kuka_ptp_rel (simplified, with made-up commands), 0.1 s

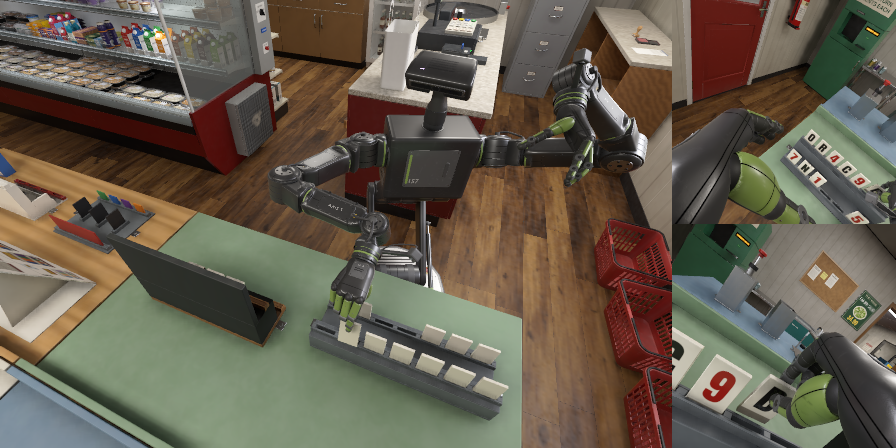R joints 98 49 -93 105 27 -81 85, 625 -273 141, 49 -21 -85, 78 -33 53, 0, tips 15 37 124, 16 55 125, 7 44 69, -10 40 61, -21 39 55. L joints 119 53 -50 121 89 -99 127, 377 145 398, 41 -73 -55, -83 -55 10, 96, tips 15 12 123, 21 -106 124, 4 -106 125, -13 -107 122, -28 -104 102. Torso joints 310. Base. Camera 959 -305 787, -70 0 -71, -1 100 0

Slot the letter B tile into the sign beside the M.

R: PTP_REL {A1 2.30, A2 -0.33, A3 0.66, A4 -0.97, A5 2.37, A6 -0.41, A7 -2.03}
R: GRIP(0.4)
L: PTP_REL {A1 -0.03, A2 0.02, A3 0.00, A4 0.06, A5 -0.01, A6 0.02, A7 0.03}
